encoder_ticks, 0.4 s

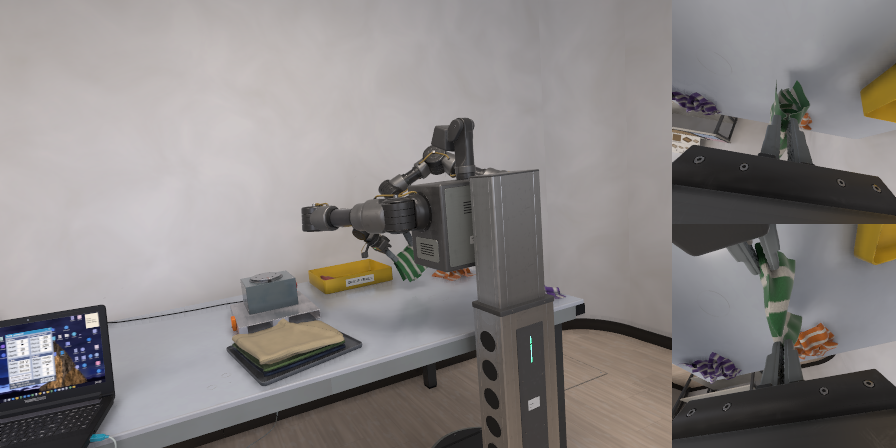R joints 120 -14 -129 83 -74 37 88, 518 -67 212, -2 -38 -93, 100 -8 1, 4. L joints 89 29 -97 100 -44 14 71, 526 23 156, -5 -67 -74, 100 -7 0, 10. Torso joints 702. Base. Camera -990 899 545, 92 -37 -12, -38 -92 -11
3419,1891,586,2987,1204,2466,3048,4,3062,2378,949,3182,1549,2207,2851,10,702,0,0,2048

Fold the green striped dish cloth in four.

3398,1983,656,3049,1258,2404,3129,0,3149,2321,911,3154,1432,2234,2853,6,702,0,0,2048
